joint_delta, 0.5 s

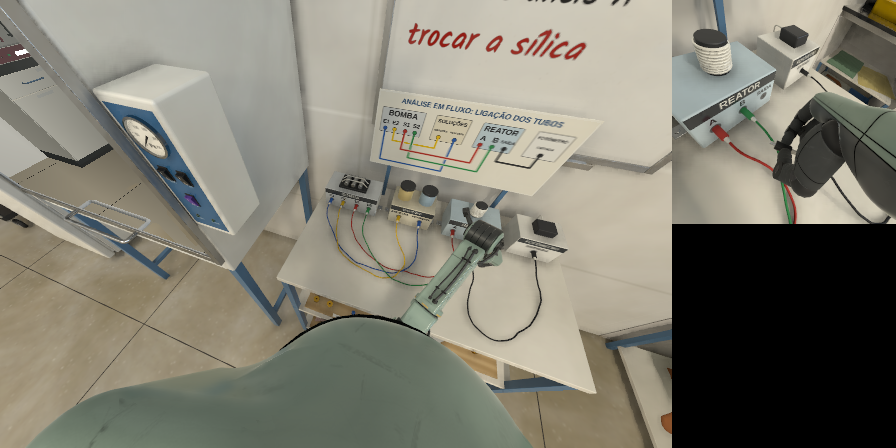R joints 26 23 100 -11 -92 50, 639 -276 59, 23 22 -95, 30 -94 -15, 0, tips 22 42 127, 25 67 130, 8 54 76, -13 51 68. Torso joints 583. Base. Camera 101 25 756, 58 21 -79, 34 -94 0

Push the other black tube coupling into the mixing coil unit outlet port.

R491628263398543693500t505525485i505477484m500500501r500499500 B500500500
